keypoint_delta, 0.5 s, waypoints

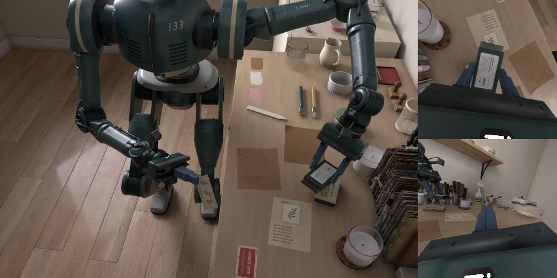R -39 708 543, 75 -25 -61, -65 -40 -65, 0. L 297 734 584, -37 87 -34, -68 0 73, 53. Camera 830, -1 72 69, 100 1 0

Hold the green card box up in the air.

R498455499501503500496521488 L389477514452451481429452478
